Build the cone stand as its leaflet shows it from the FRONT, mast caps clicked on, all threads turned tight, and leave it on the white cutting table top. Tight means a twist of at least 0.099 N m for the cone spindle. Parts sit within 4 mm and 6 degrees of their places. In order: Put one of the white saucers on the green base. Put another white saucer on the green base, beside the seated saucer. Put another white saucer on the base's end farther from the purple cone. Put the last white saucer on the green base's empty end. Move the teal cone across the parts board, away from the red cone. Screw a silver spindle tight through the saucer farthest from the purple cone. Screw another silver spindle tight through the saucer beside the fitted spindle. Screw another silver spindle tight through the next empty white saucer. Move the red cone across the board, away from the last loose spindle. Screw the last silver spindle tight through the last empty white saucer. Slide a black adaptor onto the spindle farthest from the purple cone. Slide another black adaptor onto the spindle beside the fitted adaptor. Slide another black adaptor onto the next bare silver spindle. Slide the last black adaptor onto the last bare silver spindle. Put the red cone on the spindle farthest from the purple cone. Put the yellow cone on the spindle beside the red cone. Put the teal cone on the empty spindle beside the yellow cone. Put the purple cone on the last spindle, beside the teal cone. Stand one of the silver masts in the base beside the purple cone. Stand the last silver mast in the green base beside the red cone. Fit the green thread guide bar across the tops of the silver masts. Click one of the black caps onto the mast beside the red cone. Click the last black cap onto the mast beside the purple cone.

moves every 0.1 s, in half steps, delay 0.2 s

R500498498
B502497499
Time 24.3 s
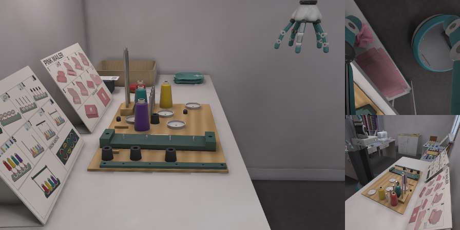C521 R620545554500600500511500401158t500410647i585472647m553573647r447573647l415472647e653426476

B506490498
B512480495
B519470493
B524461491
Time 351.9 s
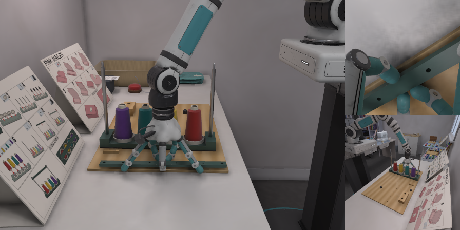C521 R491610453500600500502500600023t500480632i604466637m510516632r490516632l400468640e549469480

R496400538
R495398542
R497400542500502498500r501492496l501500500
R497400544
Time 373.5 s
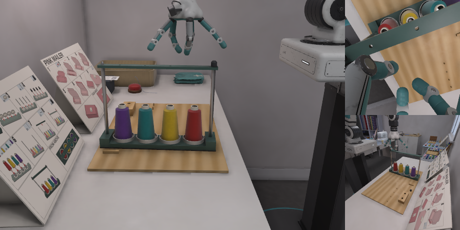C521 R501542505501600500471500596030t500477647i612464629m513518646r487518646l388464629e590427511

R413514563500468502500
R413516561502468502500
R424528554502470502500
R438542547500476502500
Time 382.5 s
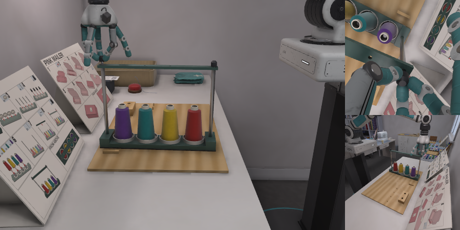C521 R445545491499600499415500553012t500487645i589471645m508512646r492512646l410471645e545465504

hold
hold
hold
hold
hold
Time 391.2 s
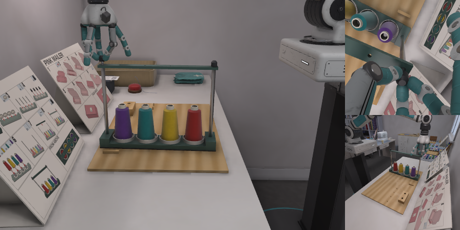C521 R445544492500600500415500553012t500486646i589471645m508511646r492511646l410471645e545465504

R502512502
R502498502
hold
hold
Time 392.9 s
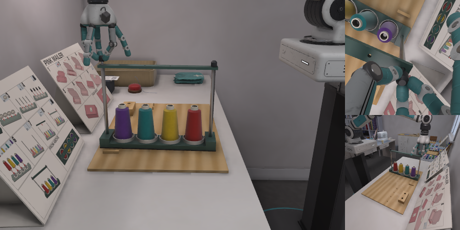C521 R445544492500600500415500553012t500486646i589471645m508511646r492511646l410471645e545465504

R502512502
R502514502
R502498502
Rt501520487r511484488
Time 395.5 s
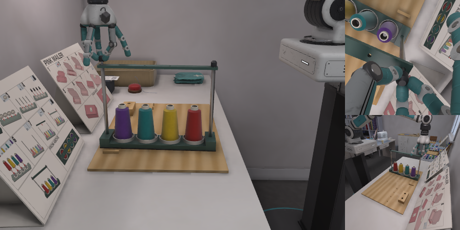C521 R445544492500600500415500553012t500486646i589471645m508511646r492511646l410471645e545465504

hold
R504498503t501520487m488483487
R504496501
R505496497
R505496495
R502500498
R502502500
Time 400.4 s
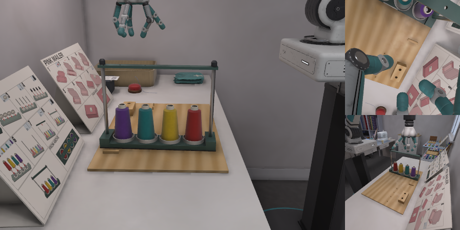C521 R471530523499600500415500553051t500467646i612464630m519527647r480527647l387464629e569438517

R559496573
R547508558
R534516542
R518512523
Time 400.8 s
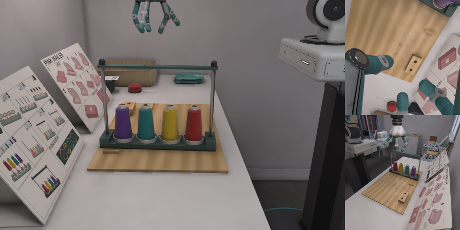C521 R483529538500600499415500553051t500467646i612464630m519527647r480527647l387464629e578433521

R509504508
hold
R502498500
hold
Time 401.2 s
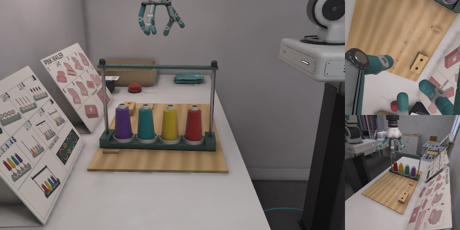C521 R485531541500600500415500553051t500467646i612464630m519527647r480527647l387464629e579432522

hold
hold
hold
hold
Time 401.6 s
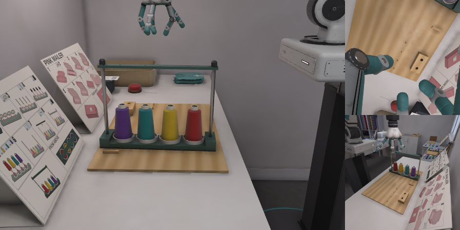C521 R485531541500600500415500553051t500467646i612464630m519527647r480527647l387464629e579432522

hold
hold
hold
hold
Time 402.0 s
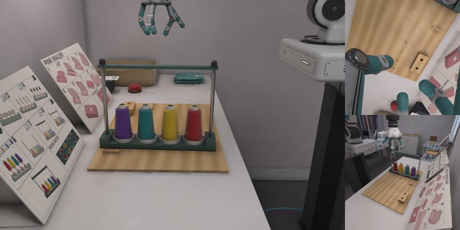C521 R485531541500600500415500553051t500467646i612464630m519527647r480527647l387464629e579432522

done
